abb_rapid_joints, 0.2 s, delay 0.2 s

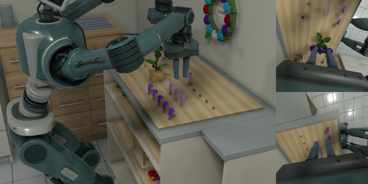R joints 141 63 -126 104 -67 95 128, 412 -342 181, 1 0 -100, -100 5 -1, 23. L joints 120 -9 -100 54 117 -106 -32, 468 -52 228, 0 20 -98, -100 6 1, 29. Torso joints 313. Base. Camera -158 -1390 713, 32 83 -45, 93 -37 -2
T_ROB_R: MoveAbsJ [141.3,63.3,-126.2,104.1,-67.3,95.2,127.7], vmax, fine, tool0;
T_ROB_R: g_MoveTo 22.7;
T_ROB_L: MoveAbsJ [120.5,-8.8,-100.0,54.2,117.1,-106.2,-32.2], vmax, fine, tool0;
T_ROB_L: g_MoveTo 29.0;
Set_torso [313.1];
Set_base [0.0,0.0,0.0];

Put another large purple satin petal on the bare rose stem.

T_ROB_R: MoveAbsJ [141.3,63.2,-126.1,104.0,-67.2,95.3,127.7], vmax, fine, tool0;
T_ROB_L: MoveAbsJ [120.0,-8.6,-102.5,58.0,117.2,-103.2,-30.2], vmax, fine, tool0;
T_ROB_L: g_MoveTo 26.3;
Set_torso [312.1];
